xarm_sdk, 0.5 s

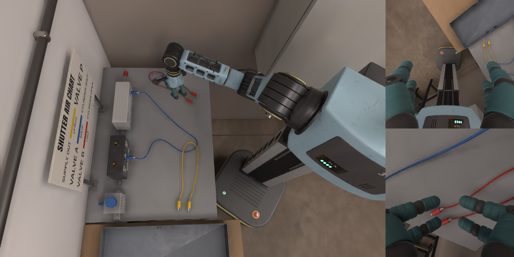R 22 -601 930, 7 7 -100, -48 -87 -9, 24, tips 19 -20 109, 19 20 109, -19 20 109, -19 -20 109. L 411 -13 1366, 0 0 -100, 0 -100 0, 112, tips 19 66 131, 19 -66 131, -19 -66 131, -19 66 131. Base. Camera 444 -291 1847, -33 -15 -93, -56 83 6
right.set_servo_cartesian([22.0, -600.8, 929.9, -174.7, -1.8, -28.8])
right.set_gripper_position(181)
right.move_thumb(18.6, -19.9, 109.0)
right.move_index(18.6, 20.1, 109.1)
right.move_middle(-18.6, 20.1, 109.1)
right.move_ring(-18.6, -20.0, 109.4)
left.set_servo_cartesian([411.0, -12.7, 1365.6, -179.8, 0.2, 0.0])
left.set_gripper_position(850)
left.move_thumb(18.6, 66.1, 131.0)
left.move_index(18.6, -66.1, 131.1)
left.move_middle(-18.6, -66.1, 131.1)
left.move_ring(-18.6, 66.1, 131.0)
base.move(0.0, 0.0, 0.0)

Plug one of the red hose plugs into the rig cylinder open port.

right.set_servo_cartesian([-3.0, -566.8, 913.6, -178.5, -1.5, -74.3])
right.set_gripper_position(182)
right.move_thumb(18.6, -20.6, 109.0)
right.move_index(18.6, 19.7, 109.0)
right.move_middle(-18.6, 20.2, 109.0)
right.move_ring(-18.6, -20.1, 109.3)
left.set_servo_cartesian([411.1, -12.8, 1365.6, -179.8, 0.1, 0.0])
base.move(0.0, -0.1, 0.0)
